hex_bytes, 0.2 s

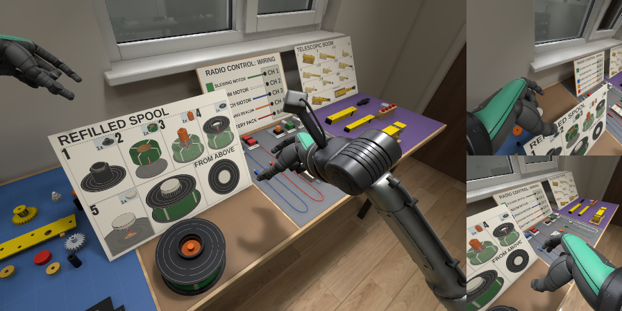R 84 309 354, -56 77 31, 49 0 87, 72, tips 15 3 124, 24 90 125, 7 90 125, -10 40 66, -21 39 60. L -317 175 430, 61 77 21, 34 -1 -94, 48, tips 15 -3 124, 15 -90 126, 6 -44 74, -10 -40 66, -22 -39 59. Base. Camera 519, 1 63 77, 100 -1 0

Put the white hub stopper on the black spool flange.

8008008008008008004098008008008008008008008008008008008008008008008008008008008008007F180080080080080080080080080080080080080080080080A8C778F
